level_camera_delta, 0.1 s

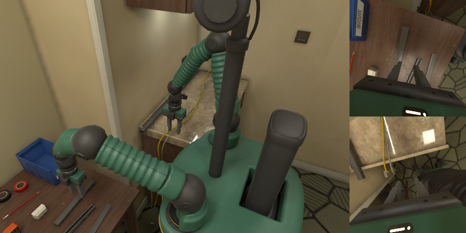R 9 809 969, 0 100 0, 90 0 -44, 42. L -415 895 638, -1 100 1, 93 1 -38, 40. Base. Camera 999, 1 60 80, 100 -1 0

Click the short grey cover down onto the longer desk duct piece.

R500500500500500500500 L533467487500500498520 B500500500
